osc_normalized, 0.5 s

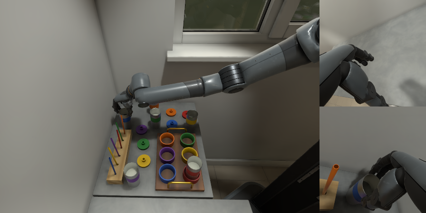R 536 -673 107, 1 -1 -100, 57 -82 1, 49, tips 16 12 124, 26 78 125, 6 78 125, -13 40 66. L 429 84 227, 0 0 -100, -100 0 0, 96, tips 17 13 122, 29 -106 123, 6 -107 125, -18 -107 121. Base. Camera 661 -81 686, -35 -64 -69, -87 49 -1

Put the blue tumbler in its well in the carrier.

[-0.001, 0.000, -0.086, 0.000, 0.000, 0.000, 0.32, 0.005, 0.026, -0.006, -0.002, -0.034, -0.006, 0.000, -0.024, -0.011, 0.001, 0.000, -0.017, 0.000, 0.000, 0.000, 0.000, 0.000, 0.000, -1.00, 0.000, 0.000, 0.000, 0.000, 0.000, 0.000, 0.000, 0.000, 0.000, 0.000, 0.000, 0.000, 0.000, 0.000, 0.000]
